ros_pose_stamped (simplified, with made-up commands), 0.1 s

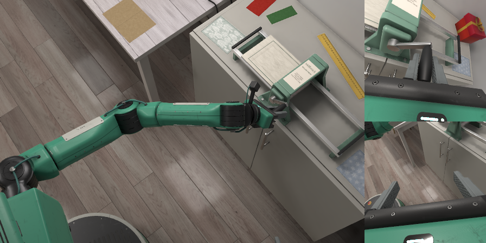R 629 -221 1072, 22 81 -54, 97 -25 1, 110. L 916 130 953, 83 -5 -56, 22 -89 40, 24. Camera 483 -273 2151, 10 39 -92, 92 -40 -7
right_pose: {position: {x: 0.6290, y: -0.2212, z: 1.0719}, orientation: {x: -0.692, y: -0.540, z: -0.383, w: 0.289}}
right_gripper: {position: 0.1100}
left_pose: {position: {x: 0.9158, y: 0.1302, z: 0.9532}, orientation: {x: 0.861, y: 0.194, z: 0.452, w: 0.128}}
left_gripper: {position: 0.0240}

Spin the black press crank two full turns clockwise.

right_pose: {position: {x: 0.6307, y: -0.2209, z: 1.0716}, orientation: {x: -0.692, y: -0.541, z: -0.382, w: 0.289}}
left_pose: {position: {x: 0.9203, y: 0.1120, z: 0.9009}, orientation: {x: 0.863, y: 0.196, z: 0.448, w: 0.130}}
left_gripper: {position: 0.0183}
